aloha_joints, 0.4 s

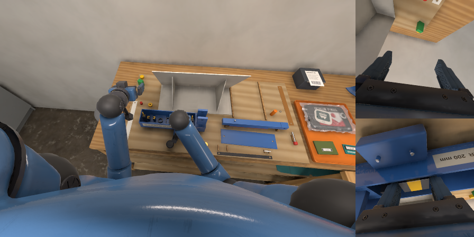R joints -42 3 114 -18 -96 37, 445 23 859, 45 0 -89, 0 100 0, 61. L joints 5 -5 142 0 -82 2, 509 253 1023, 82 7 -57, -10 99 -2, 94. Torso joints 645. Base. Camera 94 6 1551, 46 4 -89, 9 -100 0
[0.088, -0.090, 2.482, 0.002, -1.432, 0.026, 1.00, -0.733, 0.050, 1.986, -0.308, -1.670, 0.645, 0.65, 0.645, 0.000, 0.000, 0.000]

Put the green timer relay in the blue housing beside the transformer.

[0.097, 0.181, 2.287, 0.011, -1.742, -0.098, 0.57, -0.733, 0.073, 2.103, -0.324, -1.754, 0.610, 0.65, 0.645, 0.000, 0.000, 0.000]
